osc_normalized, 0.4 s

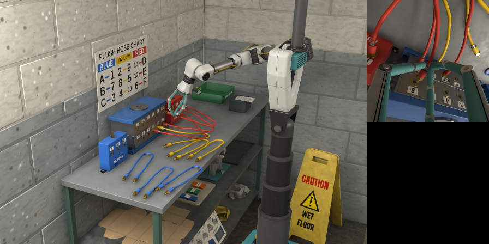R 649 -67 125, 35 17 -92, -12 98 14, 4, tips 0 -10 198, 6 6 197, 0 7 195. Base. Camera -649 1847 1027, 50 -78 -38, -84 -54 1

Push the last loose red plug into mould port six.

[0.064, -0.004, -0.023, 0.000, 0.000, 0.000, 0.36, 0.000, 0.000, 0.000, 0.000, 0.000, 0.000, 0.000, 0.000, 0.000, 0.000, 0.000, 0.000]
